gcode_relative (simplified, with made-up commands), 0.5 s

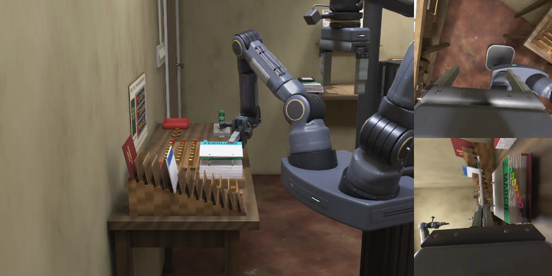R 245 -384 130, 67 71 -20, -7 -21 -98, 3. L 302 325 444, 0 0 -100, 0 -100 0, 110. Base. Camera 981 1258 619, -35 -90 -25, -93 37 -1

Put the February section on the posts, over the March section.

T1 G91 G1 X-1.1 Y-2.3 Z-6.8 A0.8 B0.5 C-0.6 S0.0
